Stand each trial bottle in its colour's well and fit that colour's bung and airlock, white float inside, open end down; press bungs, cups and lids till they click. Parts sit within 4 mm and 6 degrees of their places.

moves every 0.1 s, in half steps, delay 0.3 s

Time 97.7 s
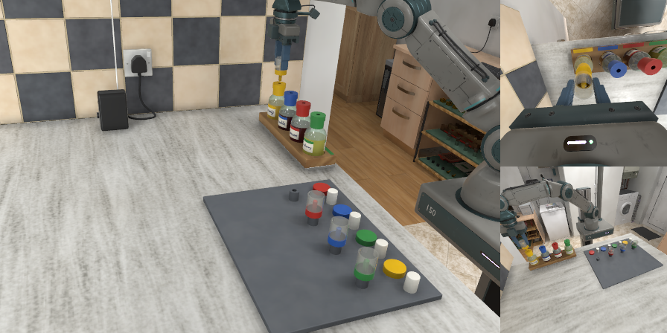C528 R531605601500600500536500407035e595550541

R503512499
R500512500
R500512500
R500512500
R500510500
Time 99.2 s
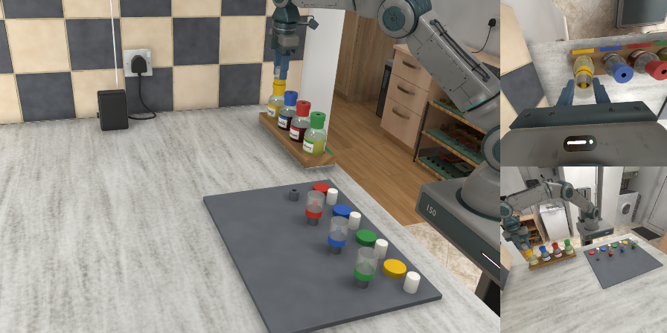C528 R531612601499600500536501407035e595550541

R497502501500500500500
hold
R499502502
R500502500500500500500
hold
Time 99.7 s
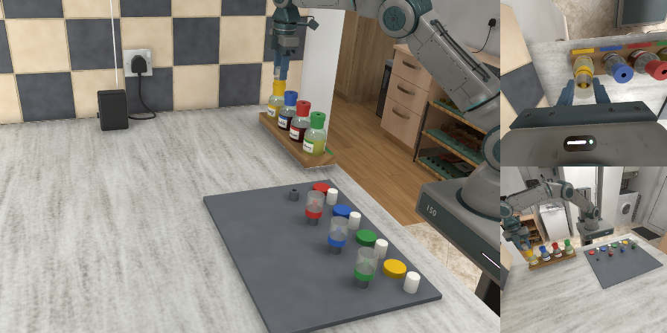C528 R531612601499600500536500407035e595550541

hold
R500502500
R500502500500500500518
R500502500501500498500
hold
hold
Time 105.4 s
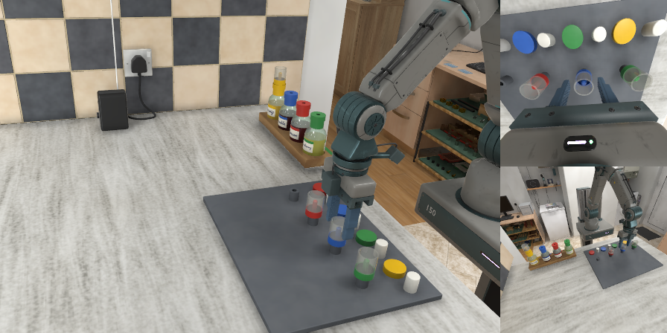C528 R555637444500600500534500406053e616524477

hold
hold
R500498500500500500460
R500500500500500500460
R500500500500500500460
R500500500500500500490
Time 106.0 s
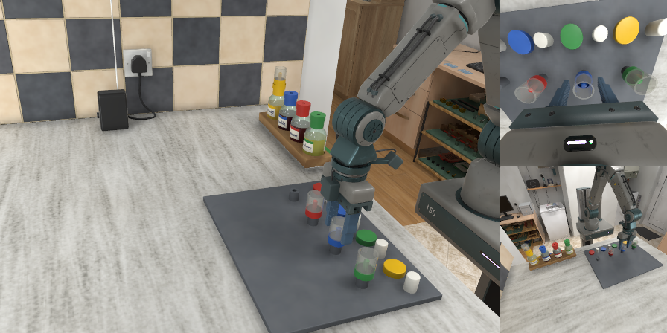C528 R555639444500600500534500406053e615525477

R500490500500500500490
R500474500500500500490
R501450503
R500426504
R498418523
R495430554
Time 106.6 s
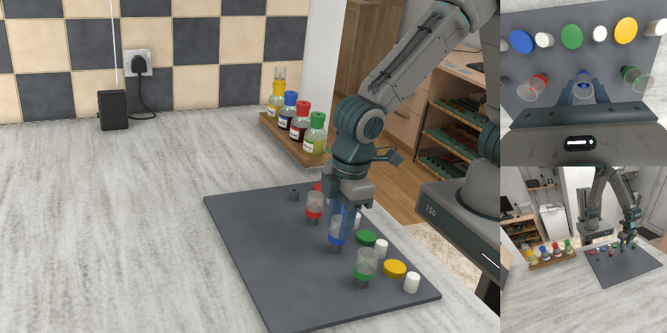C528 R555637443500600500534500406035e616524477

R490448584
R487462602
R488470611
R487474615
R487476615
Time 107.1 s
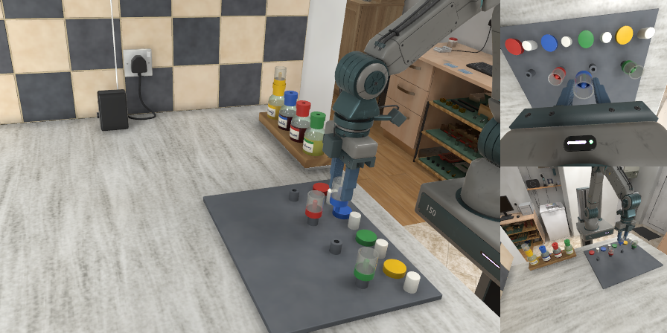C528 R554620453500600500534500406035e625519484

R487478615
R487478615
R487478615
R487480615
R487480615
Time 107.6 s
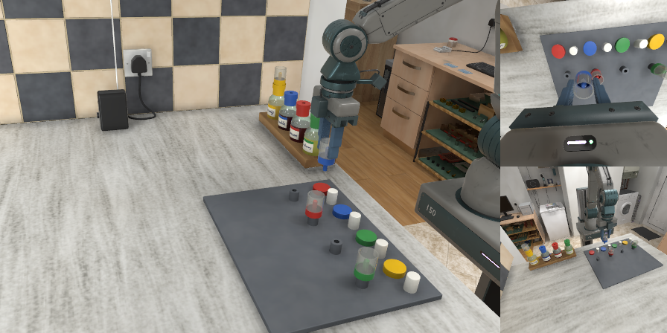C528 R550613482500600499535499406035e630517492

R487482615503498499500
R487482615
R487484615
R486486617
R486486617500500500500
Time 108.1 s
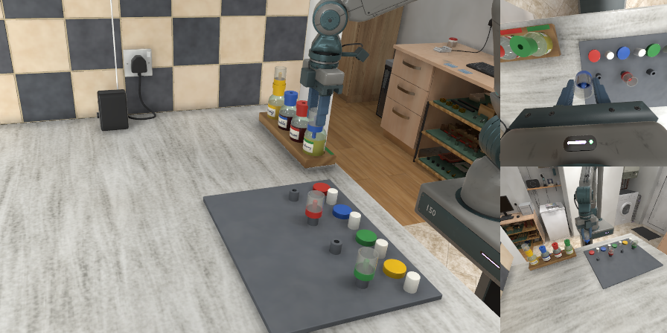C528 R547607511500600500535500406035e628517498

R486488617
R487488615
R489490615
R488490617
R486492617
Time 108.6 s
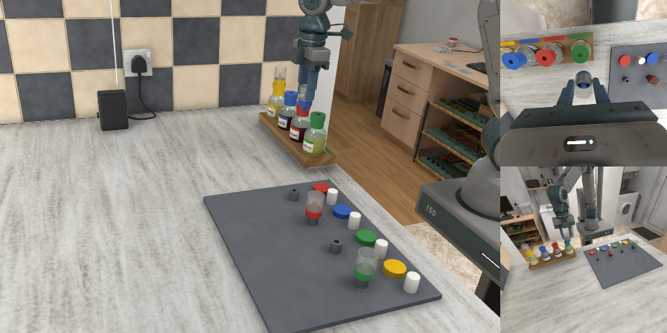C528 R543604541500600500536500407035e620520506

R487494608
R490500595
R493506570
R494514545
R496516522
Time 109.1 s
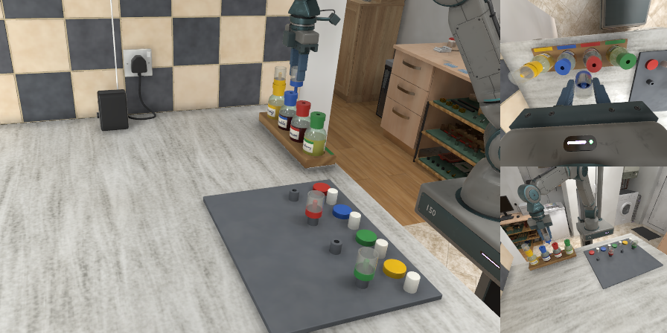C528 R540601570500600500536500407035e610528518

R499514508
R501508503
R500504500
hold
hold
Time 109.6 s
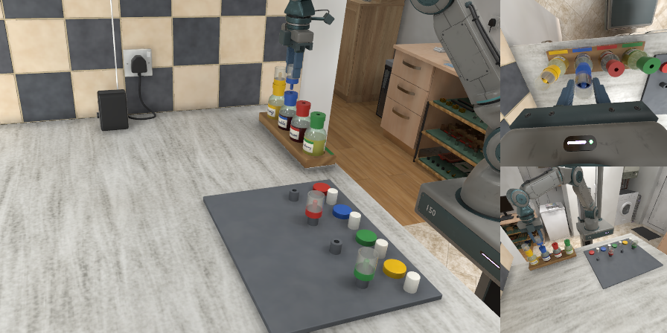C528 R538604581500600500536500407035e605533525

hold
hold
R500504500
R500506500
R500510500
R500510500
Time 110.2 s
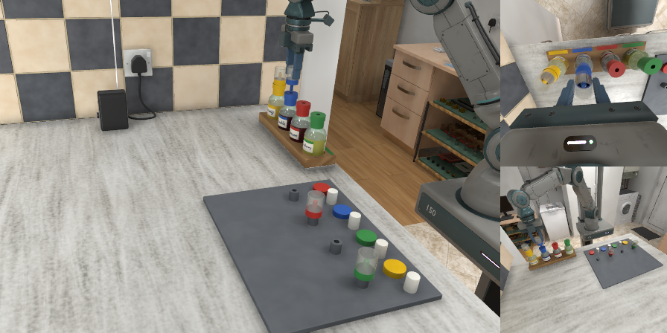C528 R538605581500600500536500407035e605533525

R500512500
R500512500
R500514500
R500512500
R501512498
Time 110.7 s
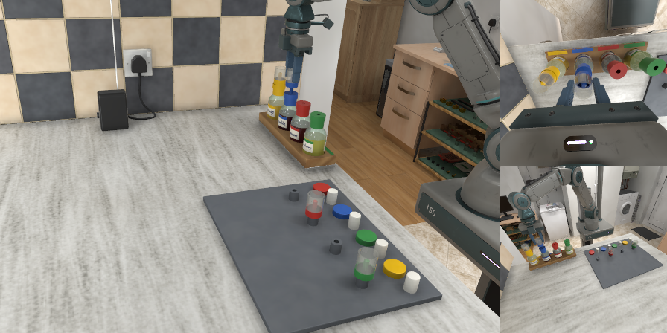C528 R538607581500600500536500407035e605533525

R500512500
R500512500
R500512500
R500512500
R500512500
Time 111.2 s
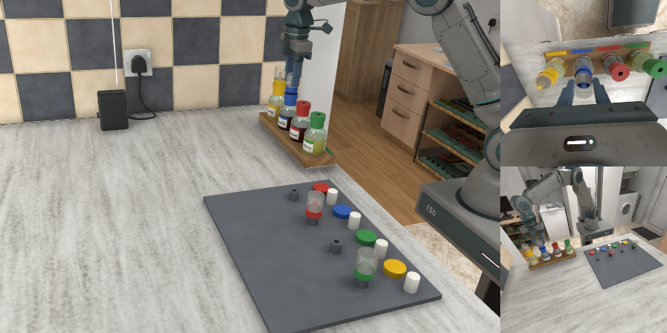C528 R539611581500600500536500407035e604534525

R500514500
R500518500
R500524500
R498528499
R498532499
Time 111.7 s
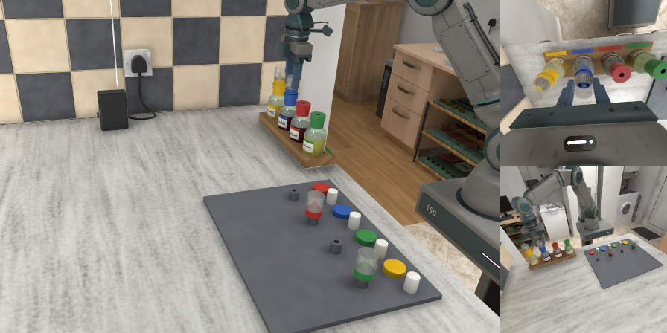C528 R539612581499600500536501407035e604534525

R498502499
hold
hold
hold
hold
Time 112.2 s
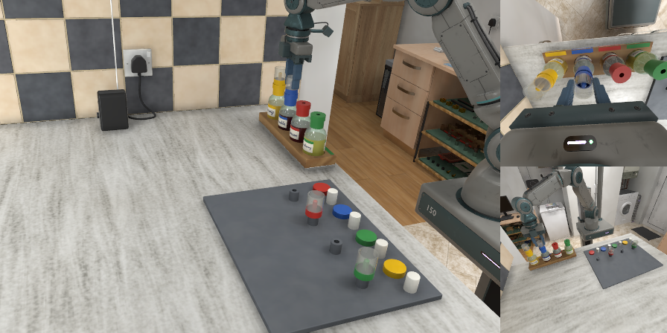C528 R538612581500600500536500407035e604534525

hold
R500500500
hold
hold
hold
R500500500500500500518
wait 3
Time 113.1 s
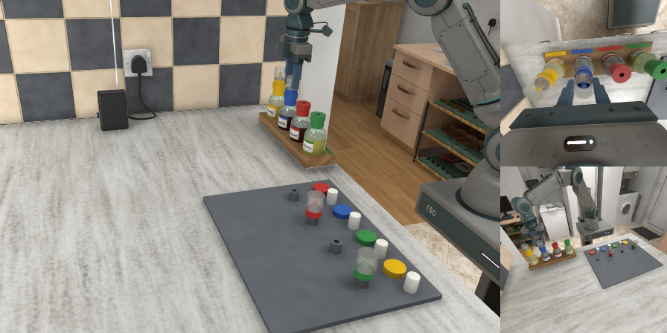C528 R539612581500600500536500407035e604534525

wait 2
R500482500
R501462498
R501438496
R502428488
R501442462
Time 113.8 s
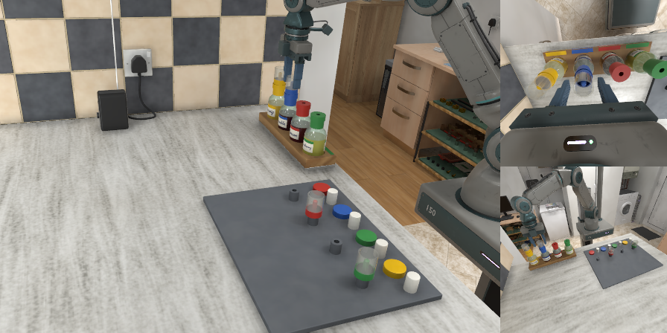C528 R538610581500600500536500407053e604534525

R505468429
R505496401
R506510387
R508520383
R506522382
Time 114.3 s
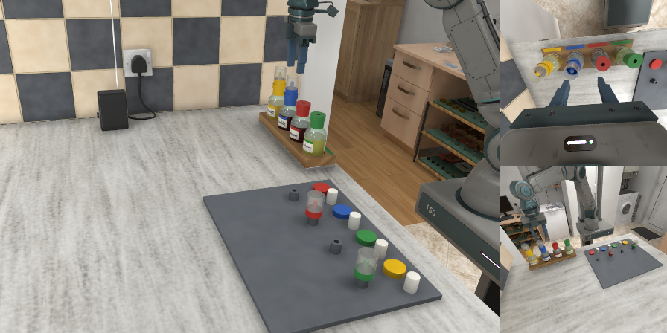C528 R539597571500600500536500407053e609529520

R506524382
R506524382
R508526383
R508528383
R508530383
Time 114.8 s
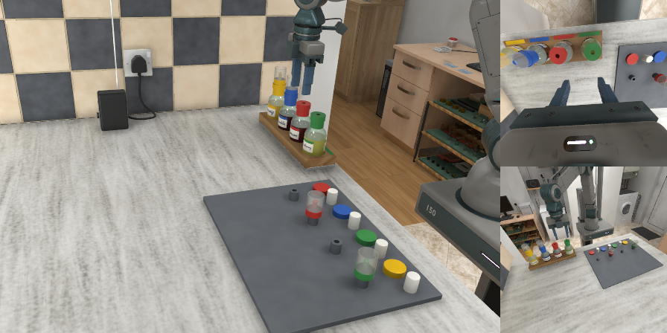C528 R541603542500600500536500407053e618522507

R507530385500502500500
R507532385
R507534385
R507536385
R506538387
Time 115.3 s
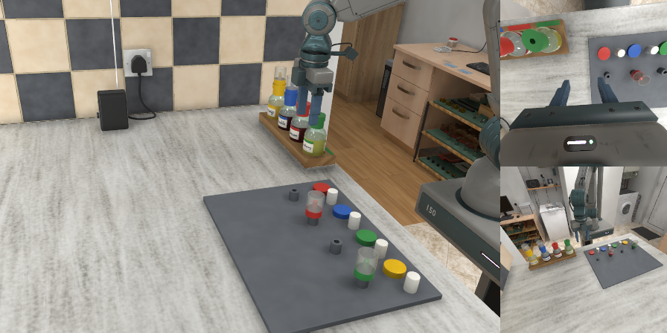C528 R543610512500600501535501406053e624519499

R506540387
R505540389
R506540400
R505538419497500501500
R503536446
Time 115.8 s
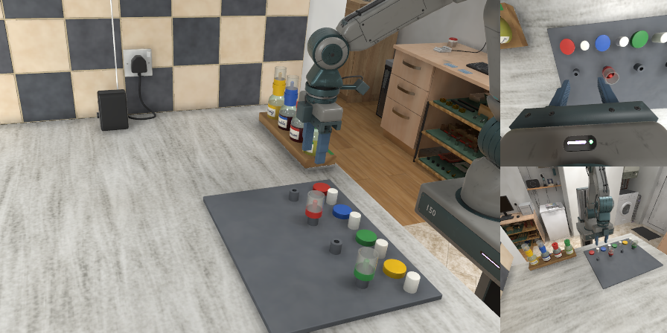C528 R545620483500600501535501406053e623519492

R502530471
R500520487
R500512496
R500504500500500500500
hold
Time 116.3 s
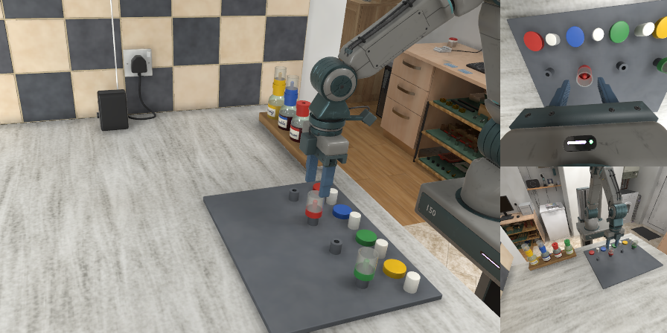C528 R546629467500600500534500406053e618522486

hold
R500500500
R500502500
R500514500
R499526502
R499536502
R500538500
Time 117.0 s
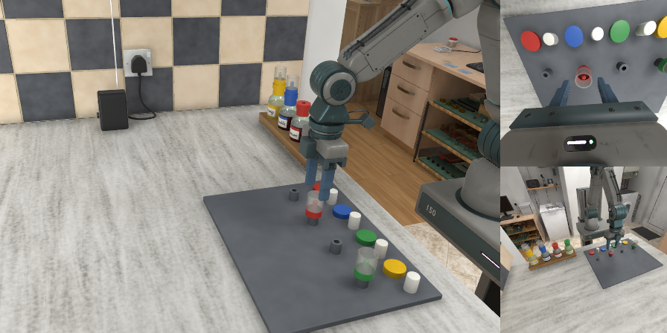C528 R546630467500600500534500406053e617522485

R500530500
R500520500
hold
hold
hold
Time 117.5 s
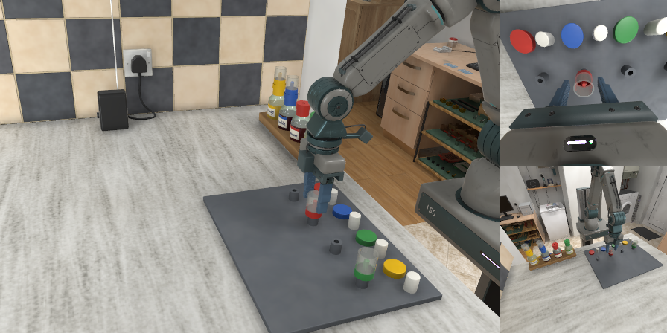C528 R546638467500600500534500406053e613524484

R500500500500500500460
R500500500500500500460
R500500500500500500460
hold
R500498500
R500484500
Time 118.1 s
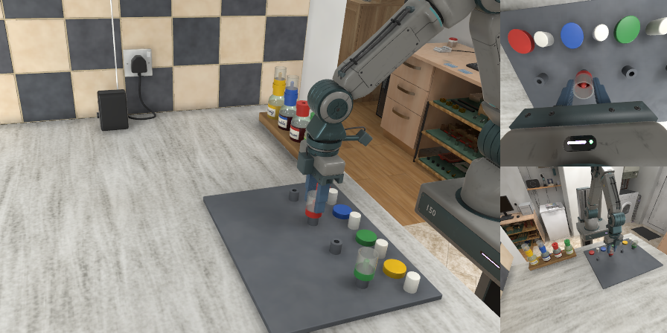C528 R546639467500600500534500406035e612525484

R500464500
R502438501
R502420507
R500418530
R500430558
R501446584
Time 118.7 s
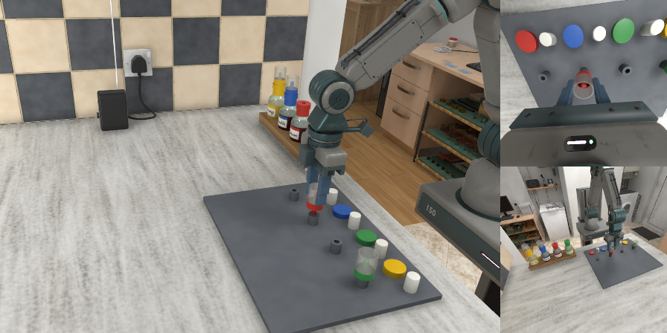C528 R546632467500600500534500406035e616523485

R501456599
R501464605
R500466609
R500470609
R500472609
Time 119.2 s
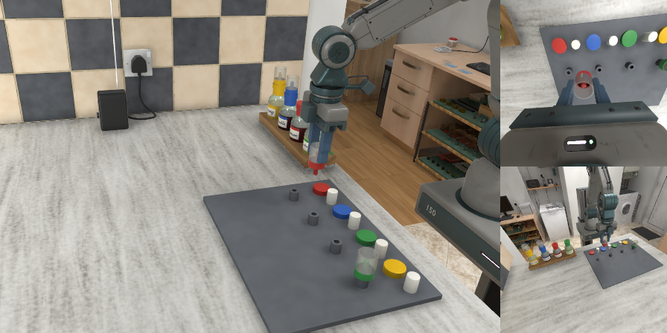C528 R546616482500600500535500406035e625518491

R502474610
R502476610
R502478610501498498500
R501480611
R501482611
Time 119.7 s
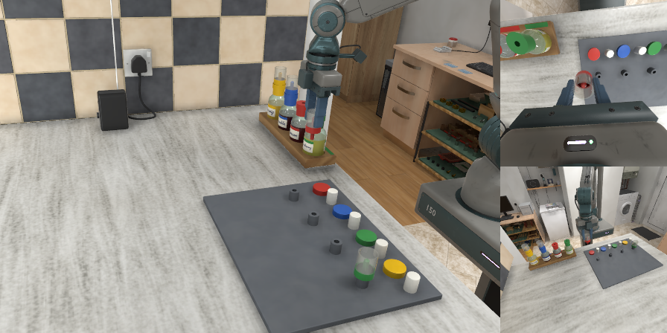C528 R546608510500600500535500406035e628517498

R501486611
R501488611
R500490607
R501496594
R501504577
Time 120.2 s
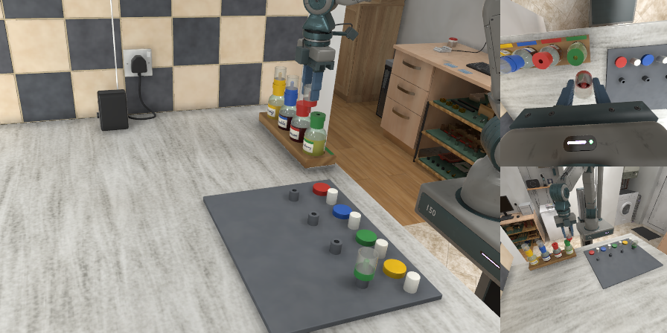C528 R546603539500600499536499407035e623519505

R500512551
R500514530
R500514513
R500510504
hold
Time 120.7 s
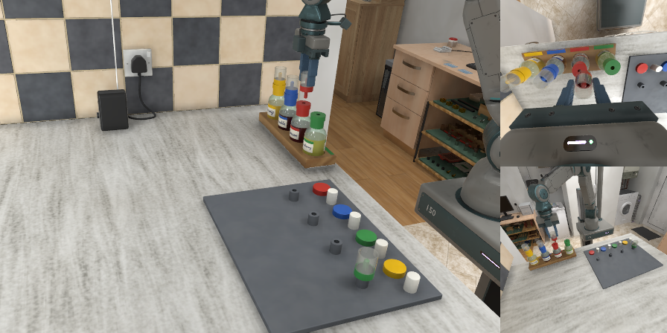C528 R546603561500600499535499406035e617523512

hold
hold
R498502499
R498504499
R498508499
R500510500
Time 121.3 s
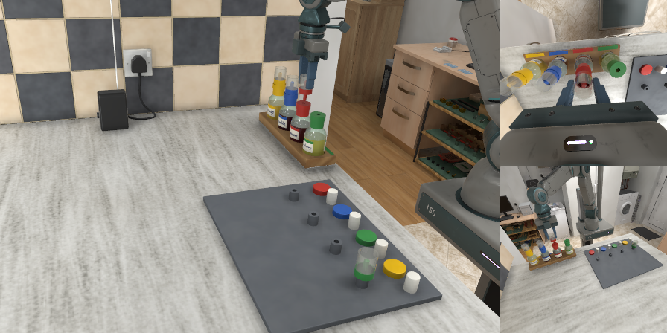C528 R546605562500600500535500406035e616524513

R500512500
R500512500
R500512500
R500512500
R500512500
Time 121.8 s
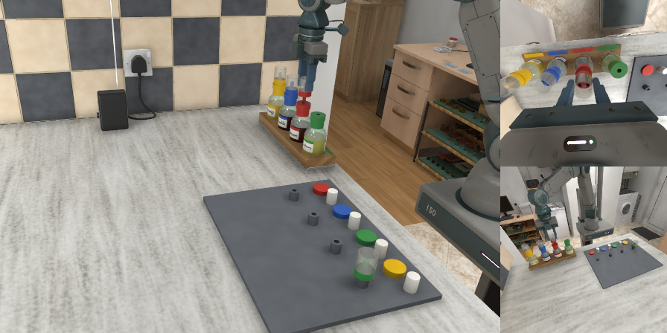C528 R546607562500600500535500406035e615524513

R500512500
R500510500
R500510500
R500510500
R500512500
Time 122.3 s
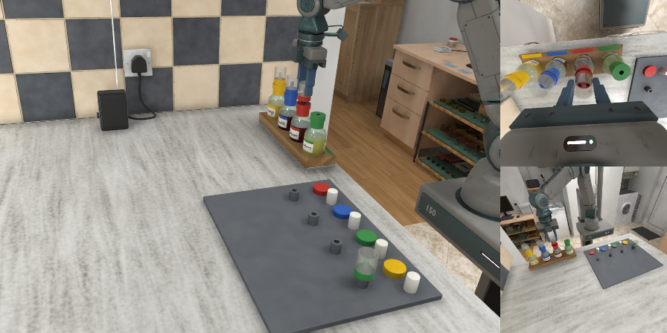C528 R546610562500600500535500406035e614524514

R500512500
R500516500
R500520500
R500524500
R500528500
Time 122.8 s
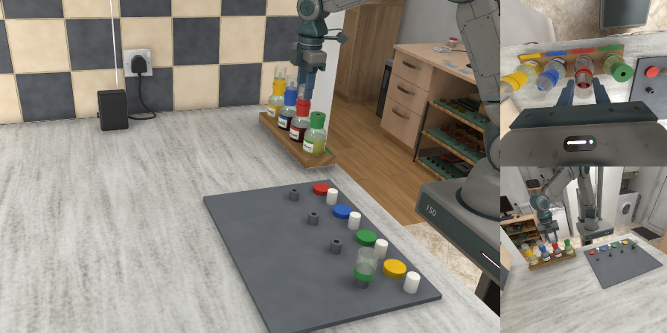C528 R546612562500600500535500406035e614525514

R497502501500500500500
hold
R500502500501500498500
R501502498
hold
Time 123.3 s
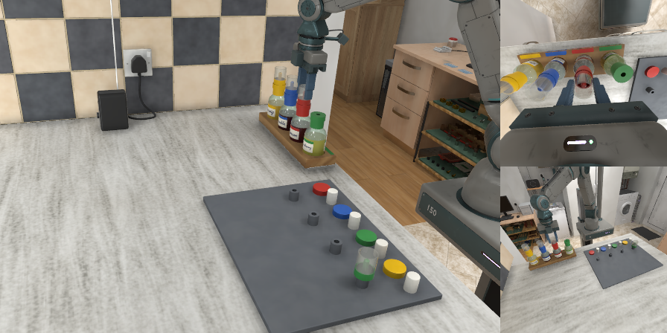C528 R546612562499600500535500406035e614525514

hold
R500502500500500500518
hold
hold
hold
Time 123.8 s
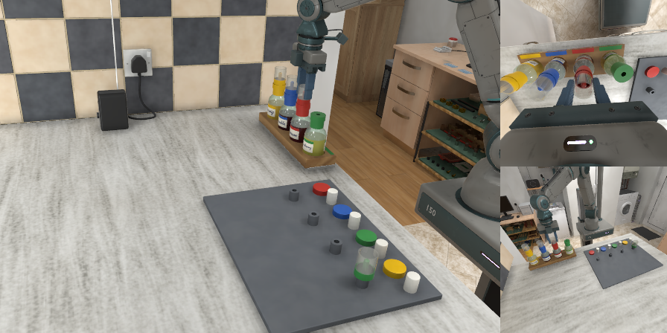C528 R546612562500600500535500406035e614525514

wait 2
R503482499
R503464499
R501440496
R500432487
R504440461
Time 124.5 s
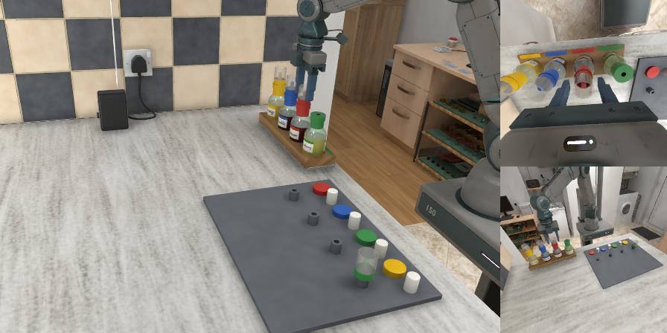C528 R546612562500600500535500406053e614524514

R509460431
R512482404
R513496392
R512504387
R513506385
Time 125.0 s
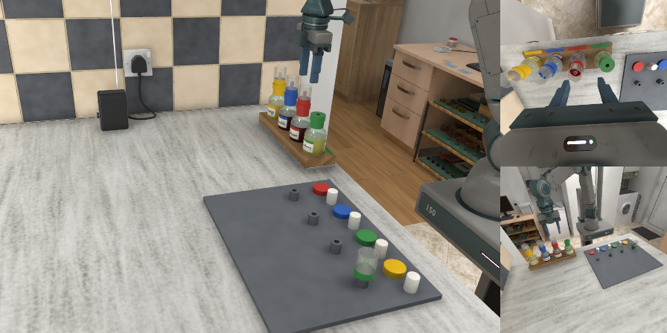C528 R547598555499600500535500406053e621521509

R515508386
R514510388
R512512387
R512514387
R512516387
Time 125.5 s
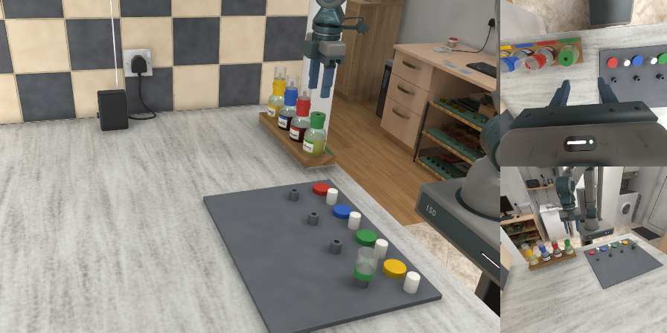C528 R550598526500600500535501407053e632516501

R514518388
R514520390
R512522389
R512524389
R514528390498502499500
